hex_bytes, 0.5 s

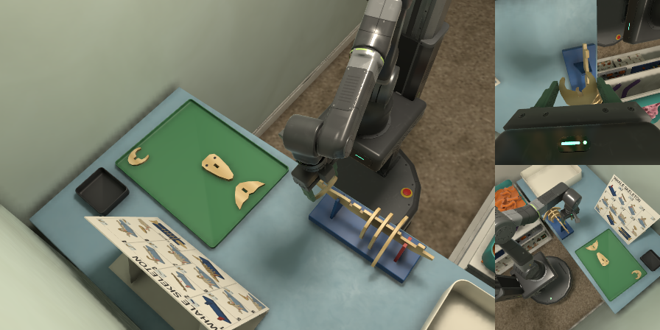R 117 981 540, 24 97 1, 68 -17 71, 74. Base. Camera 1185, -6 85 52, 100 7 0

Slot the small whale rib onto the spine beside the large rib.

4FA9D2A0478C3F775E6F0800800800
